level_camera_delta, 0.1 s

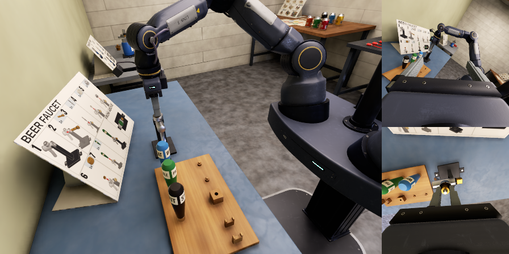R -135 337 560, 0 100 0, -23 0 97, 20. L 245 128 179, -60 7 80, 70 -44 56, 110. Base. Camera 1320, -4 59 80, 100 7 0

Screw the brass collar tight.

R500501500500557500492 L500500500500500500500 B500500500
